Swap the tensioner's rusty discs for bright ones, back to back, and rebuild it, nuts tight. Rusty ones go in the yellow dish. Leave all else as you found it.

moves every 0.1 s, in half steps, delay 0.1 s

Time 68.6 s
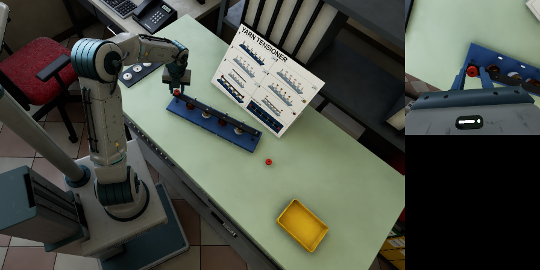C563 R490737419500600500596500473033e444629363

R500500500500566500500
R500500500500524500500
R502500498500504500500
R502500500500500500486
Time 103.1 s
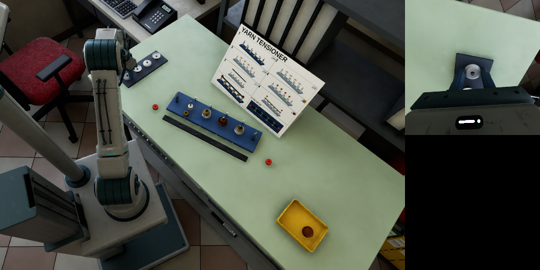C563 R431754452500600500412500547038e442646381

R515446491
R532448481
R557460469
R580472457
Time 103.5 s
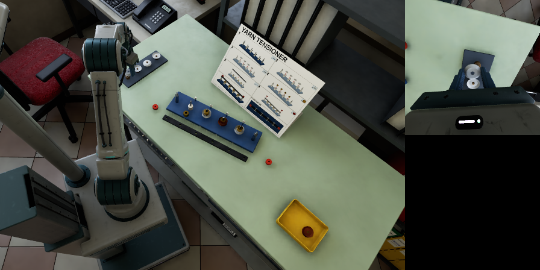C563 R438743449500600500412500547038e446639374

R591478450
R591480448
R591480448
R591480450
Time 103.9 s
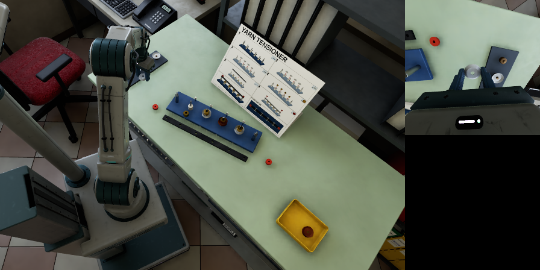C563 R457739438500600500412500547038e455631365

R591478450
R591480450
R591482450
R593484448
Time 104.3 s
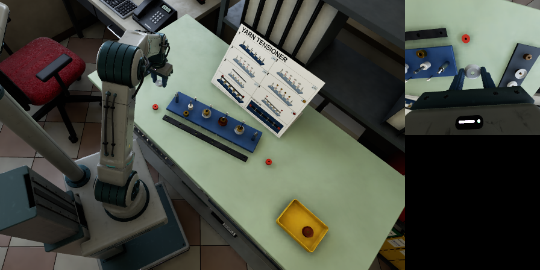C563 R477735427500600500412500547038e462626357

R593486448
R591490448e522490474
R589494450
R584500456
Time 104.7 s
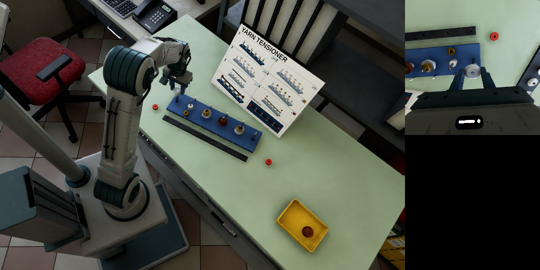C563 R496733416500600500412500547038e468623351

R563516466
R540534478
R517536490
R506526497
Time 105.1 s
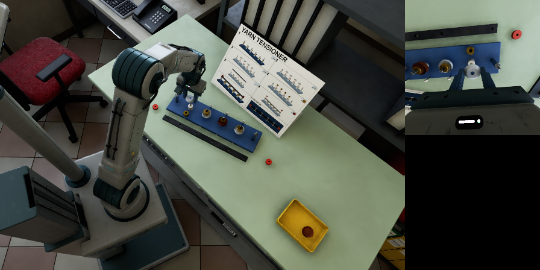C563 R506738411500600500412500547038e473625351

R500512500
hold
R500500500
hold
R500500500
hold
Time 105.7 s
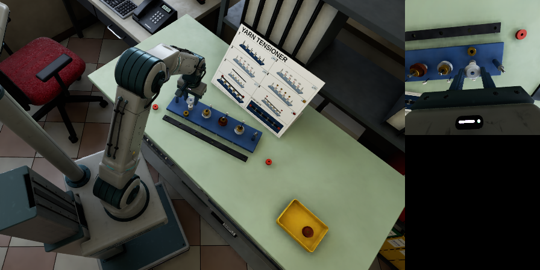C563 R506740411500600500412500547038e473626352

R500502500
R500506500
R500510500
R500510500
R500510500
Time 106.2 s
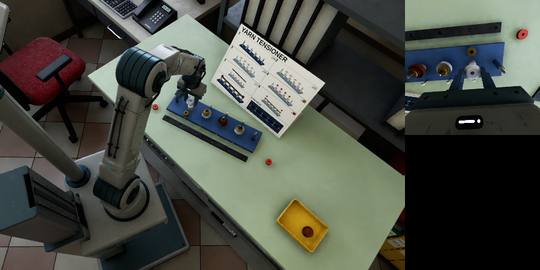C563 R506742411500600500412500547038e473626353

R500510500
R500510500
R500512500
R500512500
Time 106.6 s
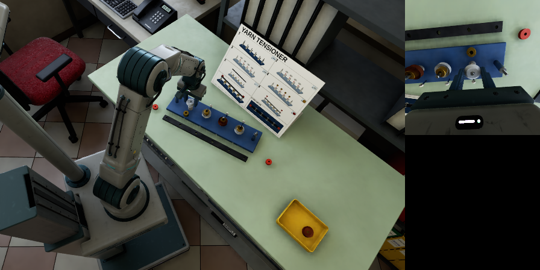C563 R506744411500600500412500547038e474627354

R500510500
R500510500
R500510498
R500510498
